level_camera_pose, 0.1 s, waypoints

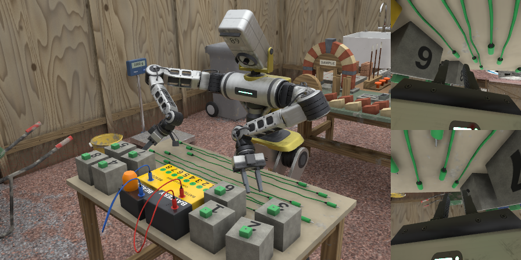R -260 658 1559, -68 71 18, -25 0 -97, 31. L 168 657 1143, 11 71 -70, 99 0 16, 34. Base. Camera 724, -2 35 94, 100 5 0
R435665640432571518475500403031 L542664536511571430599500516034 B500500500

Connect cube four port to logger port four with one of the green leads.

R423672643432571518474500403031 L542664536511571430599501516034
